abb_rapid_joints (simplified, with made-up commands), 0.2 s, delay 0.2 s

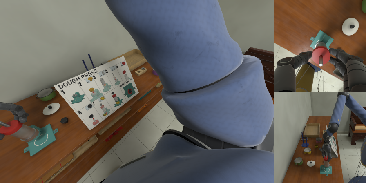R joints 137 -13 -112 102 -46 38 -103, 528 325 982, 0 0 -100, 69 -72 -1, 49, tips 0 -35 177, 15 36 178, -15 37 178. Torso joints 537. Base. Camera 123 -42 1353, 58 -36 -73, -52 -85 0
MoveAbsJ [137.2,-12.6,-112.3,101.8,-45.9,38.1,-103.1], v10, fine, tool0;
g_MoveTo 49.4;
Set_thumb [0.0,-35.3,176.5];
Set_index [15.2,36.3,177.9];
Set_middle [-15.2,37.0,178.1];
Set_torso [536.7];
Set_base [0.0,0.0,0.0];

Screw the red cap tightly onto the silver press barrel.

MoveAbsJ [131.7,-11.0,-106.9,100.9,-55.7,34.8,-59.0], v150, fine, tool0;
g_MoveTo 34.4;
Set_thumb [0.0,-18.7,171.7];
Set_index [15.2,23.5,174.9];
Set_middle [-15.2,23.2,175.1];
